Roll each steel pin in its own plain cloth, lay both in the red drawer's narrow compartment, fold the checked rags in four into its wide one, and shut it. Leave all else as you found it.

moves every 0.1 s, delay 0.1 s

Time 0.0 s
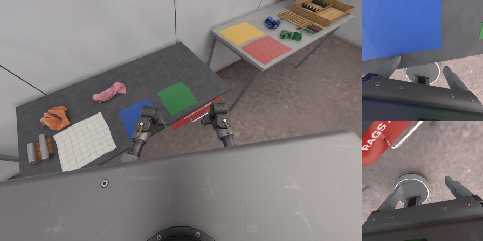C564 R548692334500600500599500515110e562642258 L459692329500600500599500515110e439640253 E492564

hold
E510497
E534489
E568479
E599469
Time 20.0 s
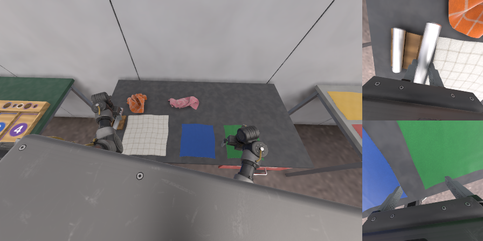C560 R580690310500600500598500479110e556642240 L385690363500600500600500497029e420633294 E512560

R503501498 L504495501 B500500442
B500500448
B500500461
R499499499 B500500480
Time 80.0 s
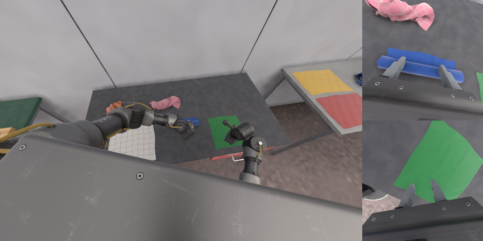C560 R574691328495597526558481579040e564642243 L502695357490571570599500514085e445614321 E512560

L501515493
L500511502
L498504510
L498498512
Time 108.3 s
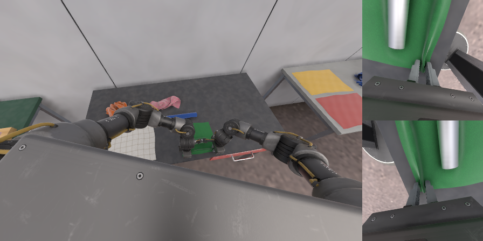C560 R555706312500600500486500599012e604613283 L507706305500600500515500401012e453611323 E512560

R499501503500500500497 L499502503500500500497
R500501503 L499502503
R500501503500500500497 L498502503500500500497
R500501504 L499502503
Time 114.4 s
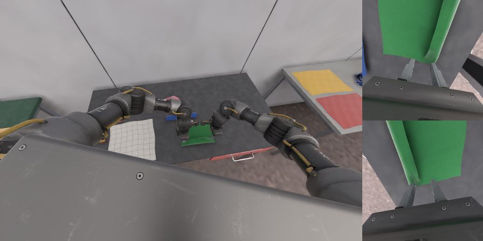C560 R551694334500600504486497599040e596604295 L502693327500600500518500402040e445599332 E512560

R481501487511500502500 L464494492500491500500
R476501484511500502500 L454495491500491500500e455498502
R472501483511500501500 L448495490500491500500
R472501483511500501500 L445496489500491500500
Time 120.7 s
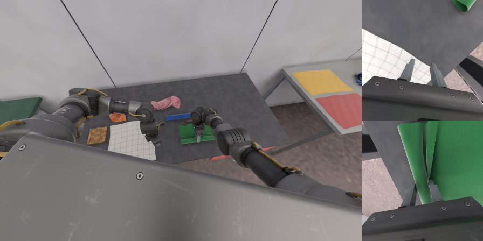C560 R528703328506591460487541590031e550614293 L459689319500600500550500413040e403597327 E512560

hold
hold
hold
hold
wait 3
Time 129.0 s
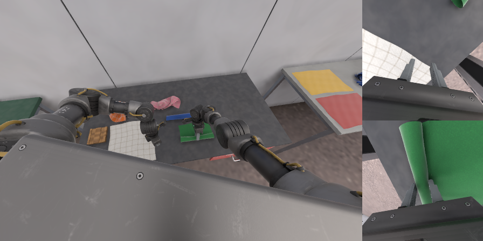C560 R527702331506591460487541590031e548608298 L459689319500600500550500413040e403597327 E512560

hold
hold
R501499500500500500514
R500498500501500500513e503506495
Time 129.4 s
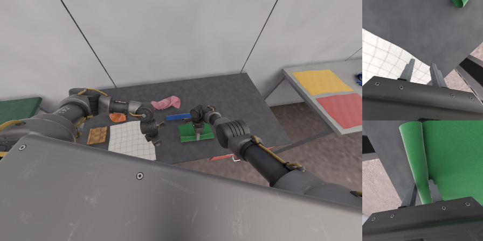C560 R527702331506591460487541590031e548608298 L459689319500600500550500413040e403597327 E512560

R499491502505500501500e510521484
R499484503511500502500e513531474
R500480504515500502500
R501481503515501502500
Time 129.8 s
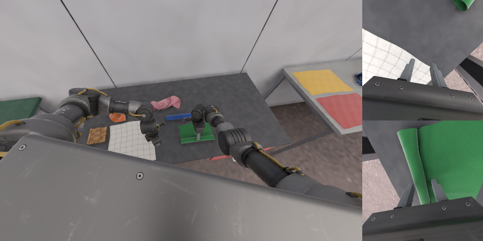C560 R527697332504596471486529595044e552618289 L459689319500600500550500413040e403597327 E512560

R500488502512506503500
R499496501509512505503e504517480
R498500500508516506500e506514483
R498501500507517506505
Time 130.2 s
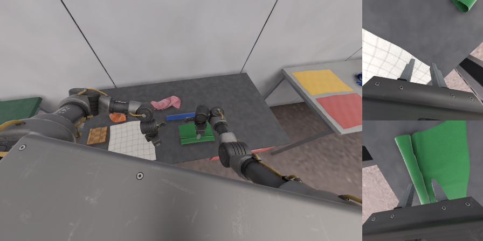C560 R527694333496599486498514599047e553625280 L459689319500600500550500413040e403597327 E512560

R499500499507517507500
R499500497507517507500
R499500497507516506500
R498500497507516506504
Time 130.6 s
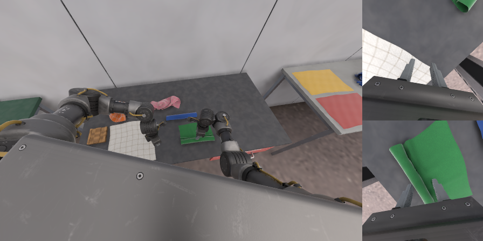C560 R526694332486599497519506598049e554631271 L459689319500600500550500413040e403597327 E512560

R499500497508516506500
R500501496508517506500
R500501495508517506500
R500500495507516506504
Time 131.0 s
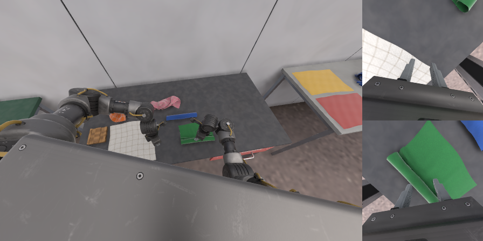C560 R526694331479597511541498591053e558637259 L459689319500600500550500413040e403597327 E512560

R500500495507516506500
R501500496508516506500
R501500495508516506500
R501499495508516507503
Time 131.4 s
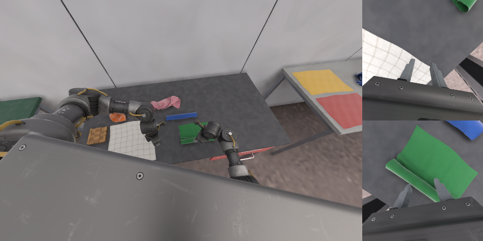C560 R526694329476594526560494580057e564641247 L459689319500600500550500413040e403597327 E512560

R501499495508516507500
R501500496508517506500
R501500496508517506500
R501500496508516506504
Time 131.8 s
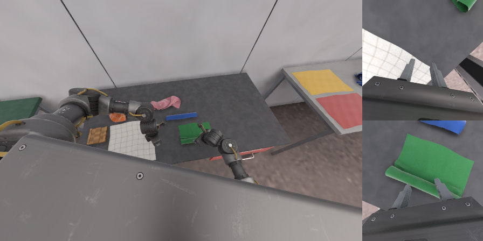C560 R527694328476588540577492564060e572643237 L459689319500600500550500413040e403597327 E512560

R502500496508516506500
R502500497508517506500
R502500497508517506500
R502500498508516506504
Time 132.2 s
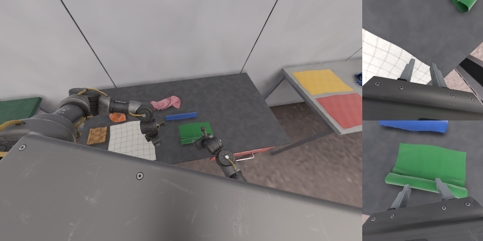C560 R527694326479581554589493545064e575643229 L459689319500600500550500413040e403597327 E512560

R502500498508516506500
R502500499508517506500
R502500499507517506500
R502501501507516505500
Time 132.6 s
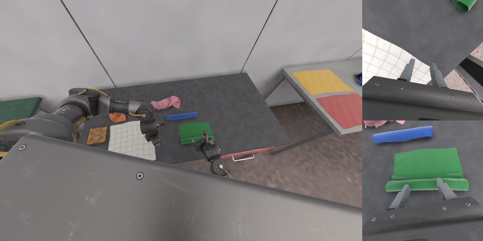C560 R528694326486574566597498523068e572643222 L459689319500600500550500413040e403597327 E512560

R501508501505510503500
R500515502
R500516506
R499512509
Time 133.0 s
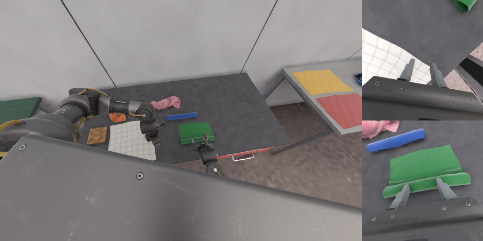C560 R528698327490571570599500515068e568644222 L459689319500600500550500413040e403597327 E512560

R499506512
R498500513
R498495513
R498494512
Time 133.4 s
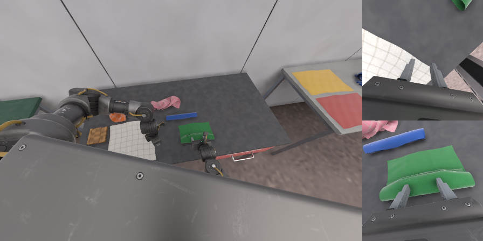C560 R528699332490571570599500515068e567644226 L459689319500600500550500413040e403597327 E512560

R498494512
R498495513
R498497512
R498498512
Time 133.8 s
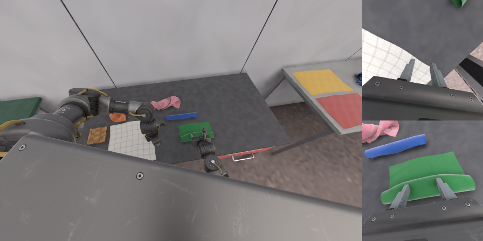C560 R527697336490571570599500515068e565644230 L459689319500600500550500413040e403597327 E512560

R498499513
R498500513
R499502513
R499503513
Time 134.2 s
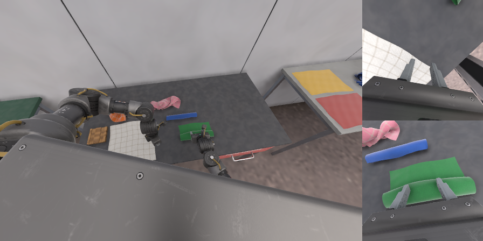C560 R526697342490570570599500515068e564643235 L459689319500600500550500413040e403597327 E512560

R499505512
R498507512
R498507512
R498505513
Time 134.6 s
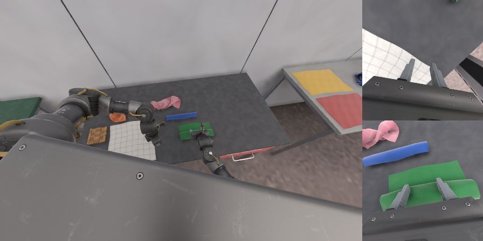C560 R525699346490571570599500515068e562643239 L459689319500600500550500413040e403597327 E512560

R499505512
R498504512
R498505512
R498505513
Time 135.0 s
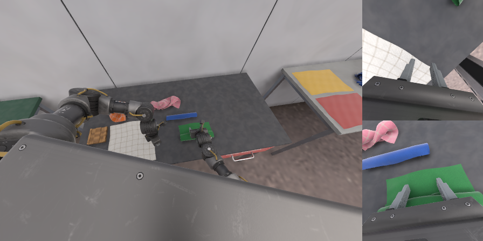C560 R525701351490571570599500515068e560642244 L459689319500600500550500413040e403597327 E512560

R499506513
R498504512
R499502508
hold
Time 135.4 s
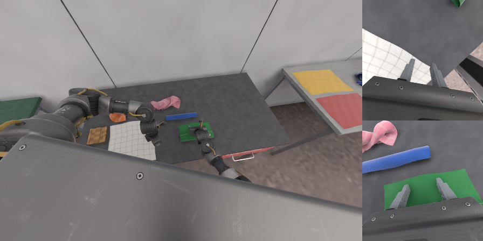C560 R524702355490571570599500515068e558641249 L459689319500600500550500413040e403597327 E512560

R500500500
hold
hold
R500488501
R500477500e507501497
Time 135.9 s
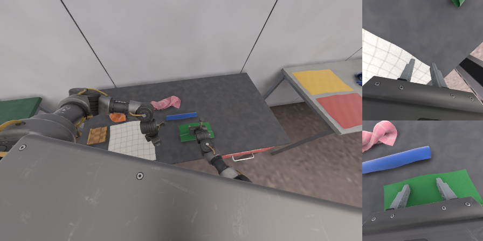C560 R524701356490571570599500515068e558641249 L459689319500600500550500413040e403597327 E512560

R502472487
R504477471
R506486459
R507494457
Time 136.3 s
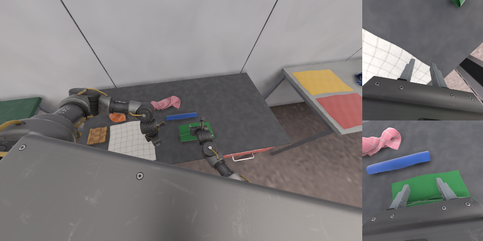C560 R525692347490571570599500515068e563643239 L459689319500600500550500413040e403597327 E512560

R508501455
R507503458
R504503471
hold
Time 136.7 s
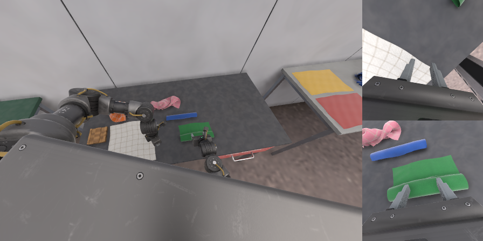C560 R528693332490571570599500515068e568644226 L459689319500600500550500413040e403597327 E512560

hold
hold
hold
hold
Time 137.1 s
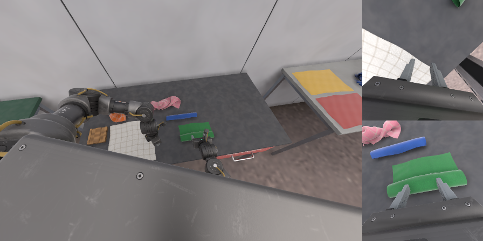C560 R528693331490571570599500515068e568644225 L459689319500600500550500413040e403597327 E512560

L511503503502503495510
L521506507504506489520
L526509509505508486500e487505491
L526508510505508485515
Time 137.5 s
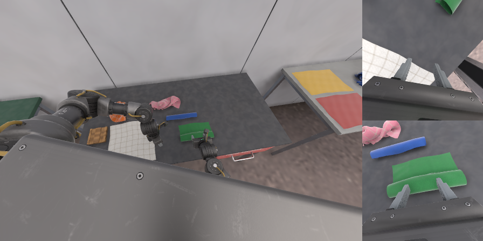C560 R528693331490571570599500515068e568644225 L465691321511599503544498410060e400598325 E512560

L527508510505509485500
L527507510506509485509
L527507510506508485500
L527507509506508485510
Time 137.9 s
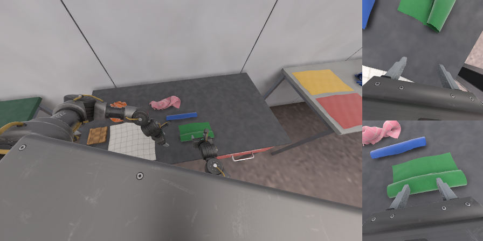C560 R528693331490571570599500515068e568644225 L476694325530595508533497406080e397601321 E512560

L527507509506508485500
L527507509506509485510
L526507509505508485500
L525506509505508486500
